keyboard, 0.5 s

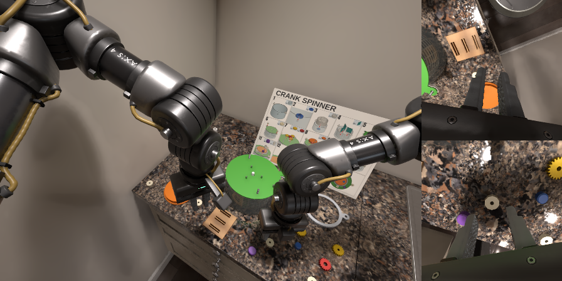R 183 600 231, 0 100 0, 100 0 5, 40. L -27 460 254, 0 100 0, -93 0 -37, 18. Base. Camera 672, 0 69 72, 100 0 0

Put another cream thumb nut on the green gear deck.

R> f47 w1
